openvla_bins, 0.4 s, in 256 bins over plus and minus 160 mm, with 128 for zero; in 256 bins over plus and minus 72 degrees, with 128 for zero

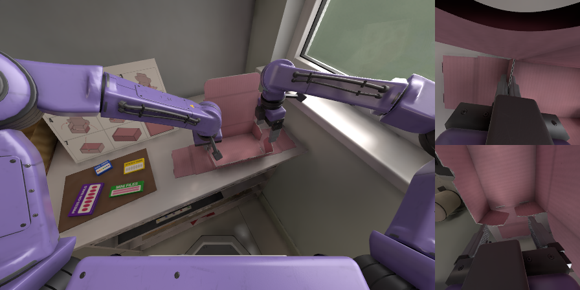R 184 -57 549, 14 58 80, -27 -76 60, 86. L -41 3 590, -6 36 93, 98 -17 13, 6. Base. Head 0 52. Camera 499, 0 -62 -78

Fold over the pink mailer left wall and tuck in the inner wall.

127 133 141 128 127 127 230 128 128 128 128 128 128 10 128 128 128 128 128
